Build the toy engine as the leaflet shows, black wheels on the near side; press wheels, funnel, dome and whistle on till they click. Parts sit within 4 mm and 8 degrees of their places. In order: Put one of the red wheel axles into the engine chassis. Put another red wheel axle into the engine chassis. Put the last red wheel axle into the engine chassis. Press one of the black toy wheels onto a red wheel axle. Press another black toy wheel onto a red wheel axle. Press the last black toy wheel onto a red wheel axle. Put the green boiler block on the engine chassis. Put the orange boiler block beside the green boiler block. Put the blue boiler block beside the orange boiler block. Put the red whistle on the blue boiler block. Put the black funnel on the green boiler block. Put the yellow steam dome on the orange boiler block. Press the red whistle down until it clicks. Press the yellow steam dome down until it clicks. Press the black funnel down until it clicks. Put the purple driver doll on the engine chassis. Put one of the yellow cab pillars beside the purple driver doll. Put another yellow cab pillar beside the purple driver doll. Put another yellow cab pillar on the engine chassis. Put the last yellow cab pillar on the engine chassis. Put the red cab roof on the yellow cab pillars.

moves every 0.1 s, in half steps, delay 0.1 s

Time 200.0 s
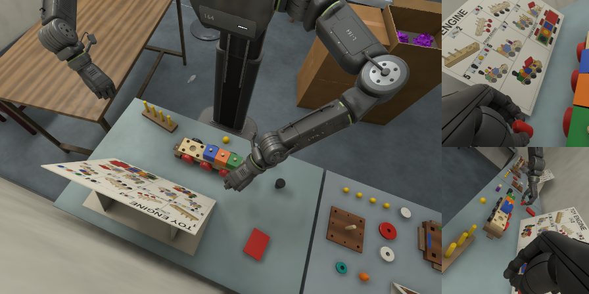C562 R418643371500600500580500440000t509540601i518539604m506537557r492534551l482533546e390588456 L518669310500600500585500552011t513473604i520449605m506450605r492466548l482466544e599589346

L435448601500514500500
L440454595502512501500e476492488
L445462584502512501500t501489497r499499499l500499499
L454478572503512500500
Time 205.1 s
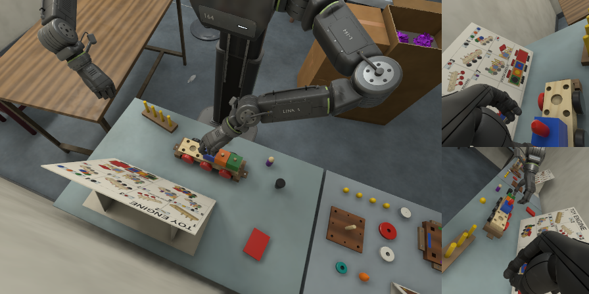C562 R417643371500600500580500440000t509540601i518539604m506537557r492534551l482533546e390588456 L502659332500600498594500535041t513488604i520434605m505433605r491466555l482467550e593588344

L577516415500522500500
L594520419499524502500
L606524430499524502500
L613526441502524501500
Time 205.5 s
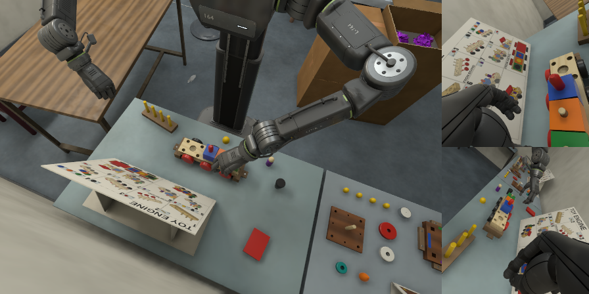C562 R417643371500600500580500440000t509540601i518539604m506537557r492534551l482533546e390588456 L515663317501600499598500522045t513490604i520432605m505432605r491466555l482467550e598583345

L618528451502524501500
L619528460500524500500
L622528469500524500500
L623526479500524500500e530520524
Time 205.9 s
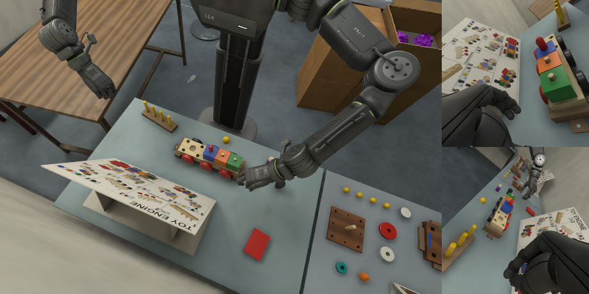C562 R418643371500600500580500440000t509540601i518539604m506537557r492534551l482533546e390588456 L536668308500600500600500508045t513490604i520432605m505432605r491466555l482467550e607589351

L616522496500524500500
L603516514500522500500
L586514531500518500500
L567516540500514500500
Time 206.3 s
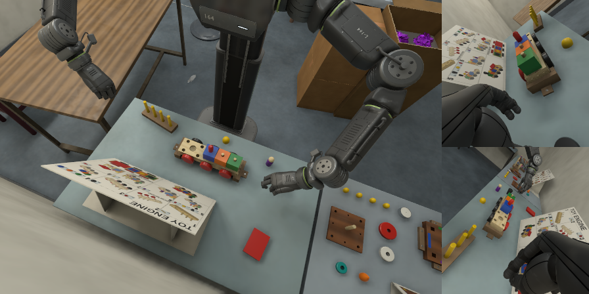C562 R418643371500600500580500440000t509540601i518539604m506537557r492534551l482533546e390588456 L558672308499600500600501493045t513490604i520432605m505432605r491466555l482467550e616592358

L546522535500510500500
L527526524501506498500
L512522511501504498500
hold
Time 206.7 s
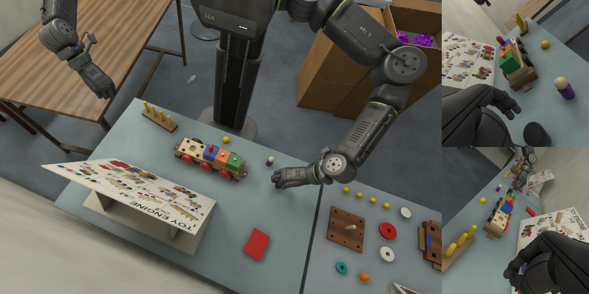C562 R418643371500600500580500440000t509540601i518539604m506537557r492534551l482533546e390588456 L565676313500600501599500488045t513490604i520432605m505432605r491466555l482467550e618593361

L500502503
hold
hold
hold
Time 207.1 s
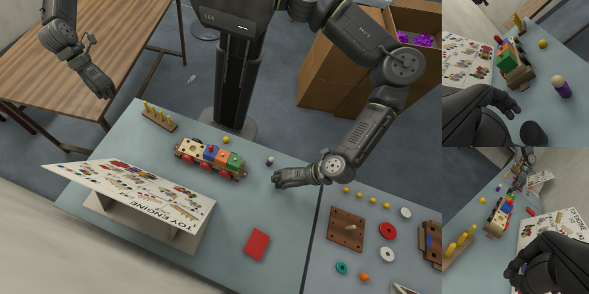C562 R418643371500600500580500440000t509540601i518539604m506537557r492534551l482533546e390588456 L565677313500600501599500487045t513490604i520432605m505432605r491466555l482467550e618594361

hold
L499500502
hold
hold
L499498502
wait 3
L500512503
L500526503
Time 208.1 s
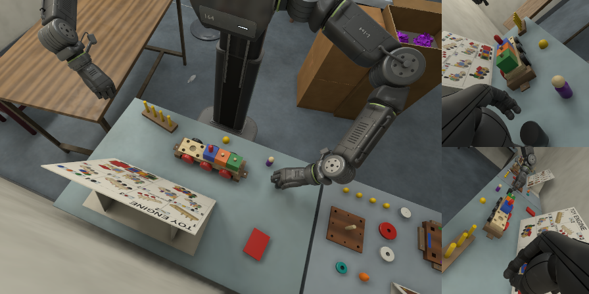C562 R418643371500600500580500440000t509540601i518539604m506537557r492534551l482533546e390588456 L564677313500600501599500487045t513490604i520432605m505432605r491466555l482467550e618594361

L500534503
L500536503
L502532501
L500526503
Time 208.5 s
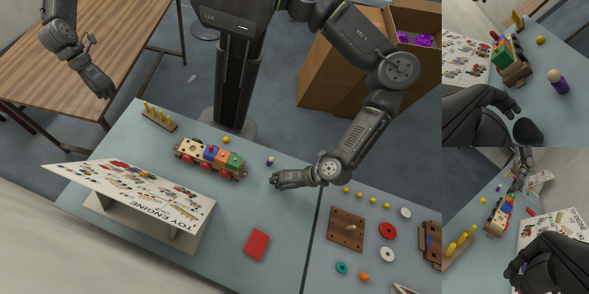C562 R418643371500600500580500440000t509540601i518539604m506537557r492534551l482533546e390588456 L564683313500600501599500487045t513490604i520432605m505432605r491466555l482467550e616597360

L500516503
L500506503
hold
Lt500496500i500503500m500503500
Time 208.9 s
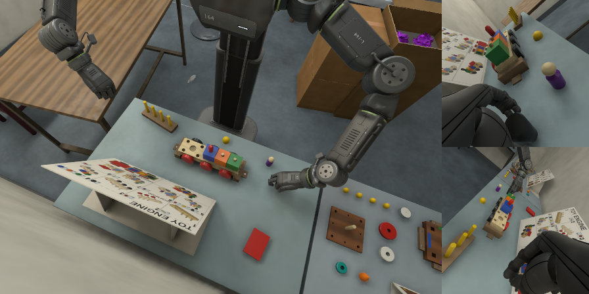C562 R418643371500600500580500440000t509540601i518539604m506537557r492534551l482533546e390588456 L564686313500600501599500487045t513490604i520432605m505432605r491466555l482467550e615598359

Lt500494500i500505500m500505500
Li500505500m500505500
Lt500495500i500505500m500505500
Lt500496500i500505500m500505500
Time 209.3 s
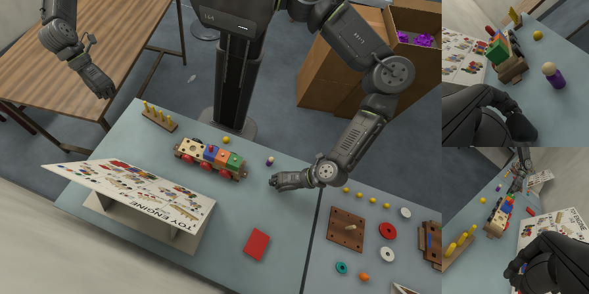C562 R418643371500600500580500440000t509540601i518539604m506537557r492534551l482533546e390588456 L564686313500600501599500487035t513485604i520436605m505436605r491466555l482467550e615598359

Lt500496500i500505500m500505500
Lt500496500i500505500m500505500
Lt500499500i500505500m500505500
Lt500498500i499501500m500501500
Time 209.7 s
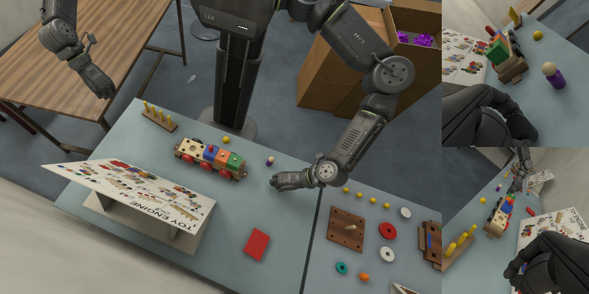C562 R418643371500600500580500440000t509540601i518539604m506537557r492534551l482533546e390588456 L564686313500600501599500487028t513482605i520441605m505441606r491466555l482467550e615598359

Lt500492498i499502499m500503498l500500499
Lt501486497i499504499m500504498r500500498l500500498
Lt501485496i499506498m500506497
Li499507499m500507498r500500498l501500498
